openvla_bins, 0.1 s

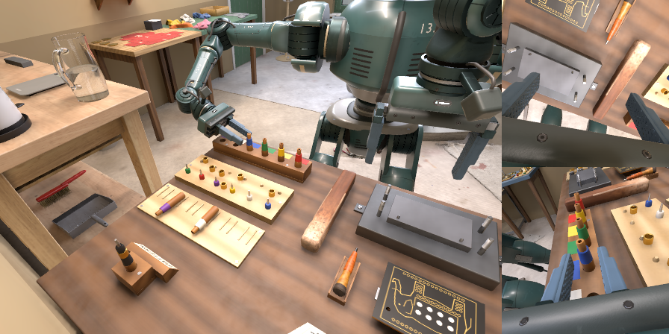R -22 -84 747, 80 55 -24, -56 55 -62, 31. L 247 -8 408, 5 79 61, -93 -20 32, 110. Base. Camera 455, -5 -79 -61

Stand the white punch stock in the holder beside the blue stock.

117 129 116 138 132 134 73 128 128 128 128 128 128 255 128 128 128
